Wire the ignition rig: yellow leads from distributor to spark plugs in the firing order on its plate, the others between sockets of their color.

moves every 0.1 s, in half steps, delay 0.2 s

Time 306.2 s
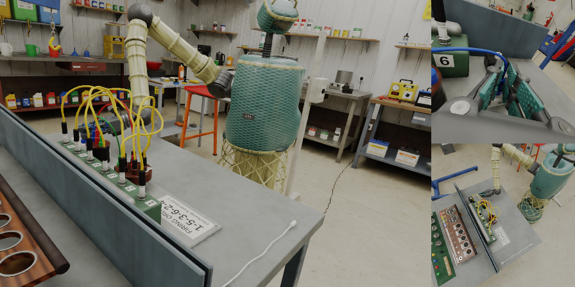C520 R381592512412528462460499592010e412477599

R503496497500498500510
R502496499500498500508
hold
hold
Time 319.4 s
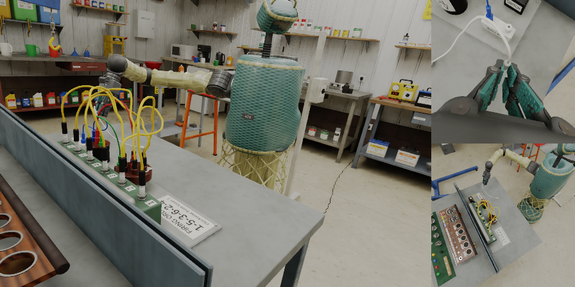C520 R381581551480588456411503546010e397557695

R471518429483498508500
R472520439486498507500
R477518453490500506500
R486512467493500504500
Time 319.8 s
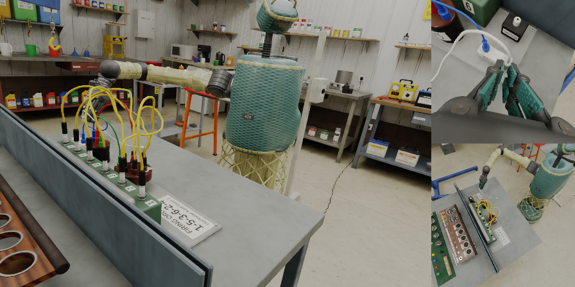C520 R374584534476581447411503545010e392549685

R490506481
hold
hold
hold
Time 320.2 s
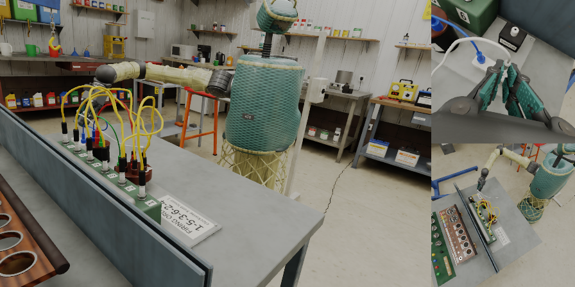C520 R371587528475579444410503544010e391546680

hold
hold
R500510498
R500522498
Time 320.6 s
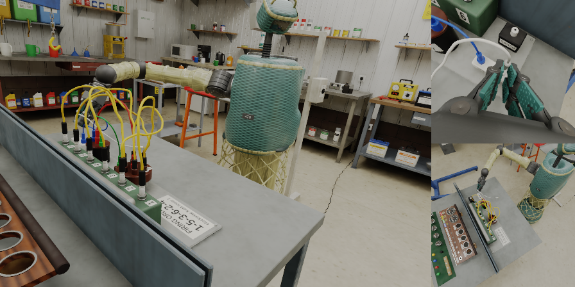C520 R371587528475579444410503544010e391546680

R502526500
R502522500
R502520500
R502520500
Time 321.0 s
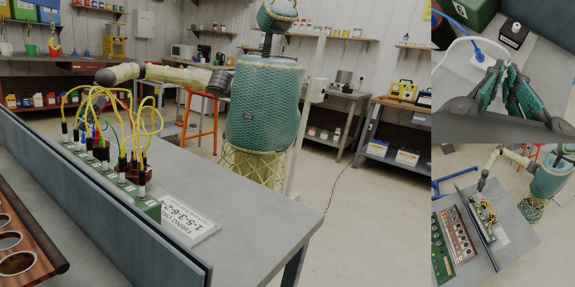C520 R371591527475579444410503544010e391546680

R500512500
R500510500500500498500
hold
hold
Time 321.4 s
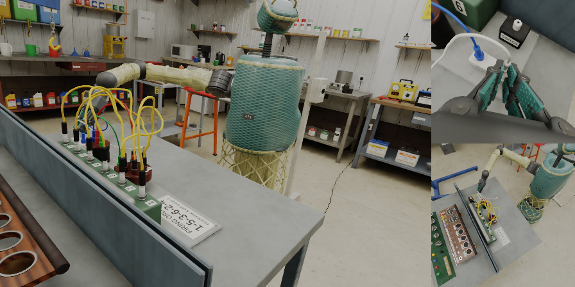C520 R371593527474578442410503544010e391547681

hold
R502508500
R503506503
R503504505
R504504507
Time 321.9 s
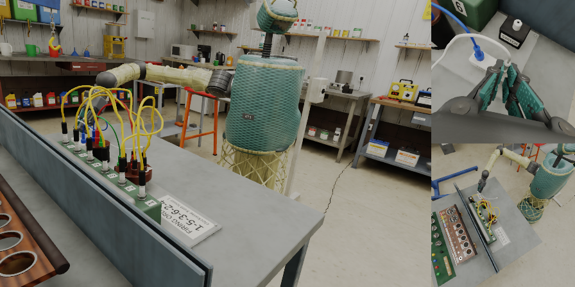C520 R371593528474577442410503544010e391547681

hold
R502502500
R499502496
R498504493
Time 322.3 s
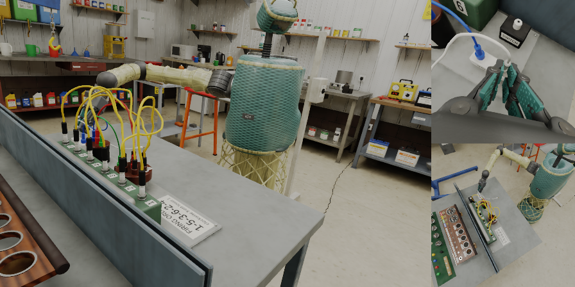C520 R371593528474578442410503544010e391547682

R496504491
R496504491
R496504491
hold
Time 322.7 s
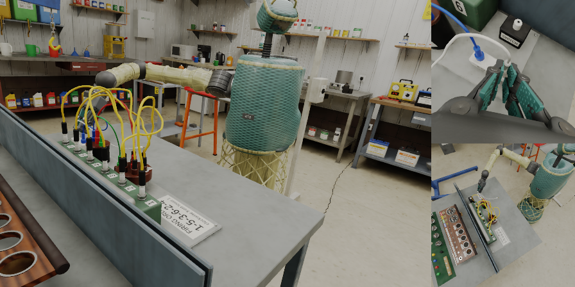C520 R371593527475578443410504544010e391546680

hold
hold
R500508500
R500514502
R500520502502500499500
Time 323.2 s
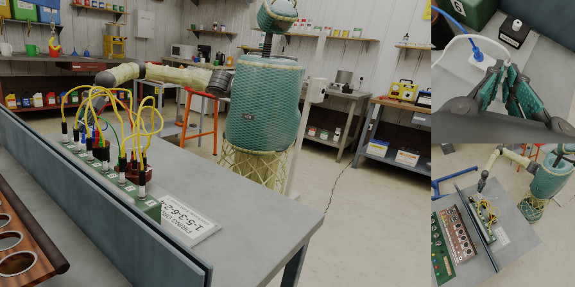C520 R371593527475578443411503545010e390546679

R500524502507500498500
R500528498
R499532496507500496500
R501534496510498494500
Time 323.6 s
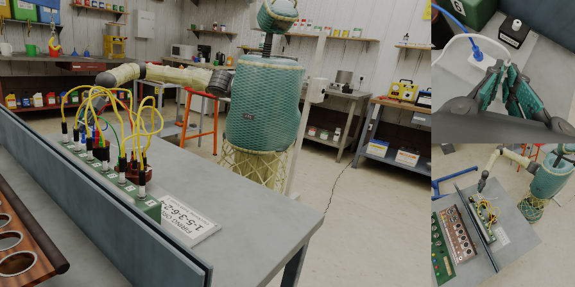C520 R371594527474578443410503544010e391546680

hold
R500526498507500496500
R500524498
hold
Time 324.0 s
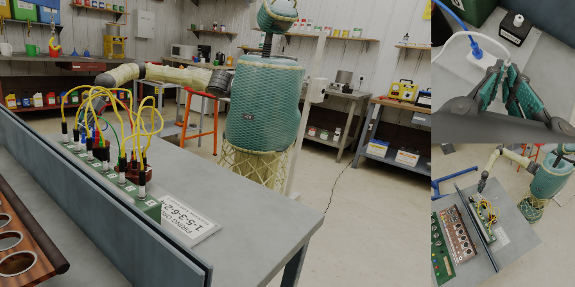C520 R371596527475579444410503544010e390546680

hold
hold
R500512498
R500500498
R500498498
